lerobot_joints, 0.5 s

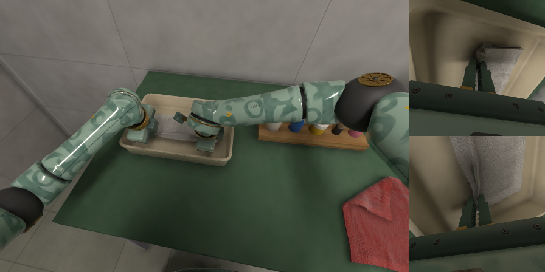R joints 90 10 -108 89 -146 86 -16, 525 -17 831, 37 -6 -93, 91 -16 37, 7. L joints 44 28 -42 98 66 -106 -25, 559 180 831, 37 -7 -93, 91 -16 38, 7. Torso joints 302. Base. Head 0 52. Camera 155 0 1331, 62 0 -79, 0 -100 0
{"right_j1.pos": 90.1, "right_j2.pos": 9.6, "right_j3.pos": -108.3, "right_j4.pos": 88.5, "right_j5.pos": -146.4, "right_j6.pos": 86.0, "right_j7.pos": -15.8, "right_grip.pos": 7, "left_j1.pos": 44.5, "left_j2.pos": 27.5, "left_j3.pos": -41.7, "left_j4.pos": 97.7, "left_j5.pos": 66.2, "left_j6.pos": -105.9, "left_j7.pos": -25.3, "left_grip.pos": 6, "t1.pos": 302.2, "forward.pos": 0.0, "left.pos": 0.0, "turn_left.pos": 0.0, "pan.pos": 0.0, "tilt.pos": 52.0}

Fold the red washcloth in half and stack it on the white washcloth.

{"right_j1.pos": 90.4, "right_j2.pos": 9.6, "right_j3.pos": -108.4, "right_j4.pos": 89.7, "right_j5.pos": -146.7, "right_j6.pos": 86.6, "right_j7.pos": -15.1, "right_grip.pos": 31, "left_j1.pos": 44.0, "left_j2.pos": 28.2, "left_j3.pos": -41.6, "left_j4.pos": 99.2, "left_j5.pos": 66.8, "left_j6.pos": -106.6, "left_j7.pos": -24.4, "left_grip.pos": 30, "t1.pos": 302.2, "forward.pos": 0.0, "left.pos": 0.1, "turn_left.pos": 0.0, "pan.pos": -0.1, "tilt.pos": 52.0}
